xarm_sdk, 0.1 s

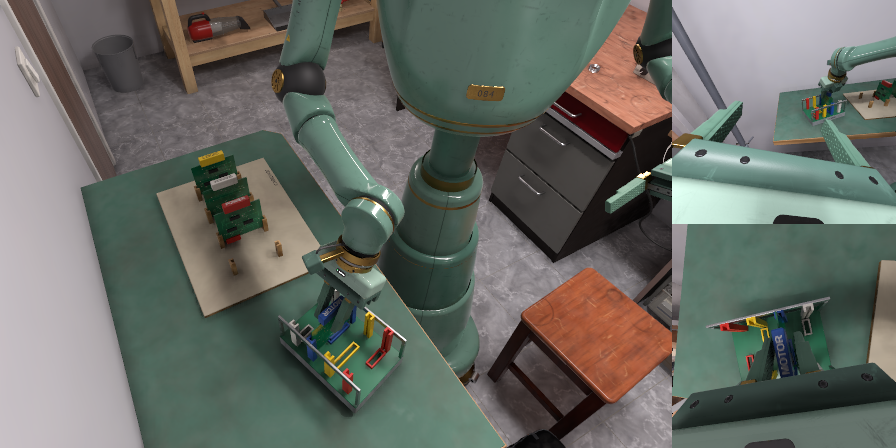R 441 -220 117, 36 -27 -89, -60 -80 0, 28. L 341 229 322, 61 -78 -15, -76 -53 -37, 110. Base. Camera 820 -164 810, -64 -8 -76, -12 99 0
right.set_servo_cartesian([440.6, -220.3, 117.2, 179.8, -26.6, -36.5])
right.set_gripper_position(218)
left.set_servo_cartesian([341.1, 228.8, 322.3, -112.3, -66.6, -121.1])
left.set_gripper_position(850)
base.move(0.0, 0.0, 0.0)

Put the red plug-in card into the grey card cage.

right.set_servo_cartesian([440.8, -220.2, 120.3, 179.9, -26.6, -36.5])
left.set_servo_cartesian([341.3, 228.8, 322.1, -112.3, -66.6, -121.1])
base.move(-0.1, 0.0, 0.0)
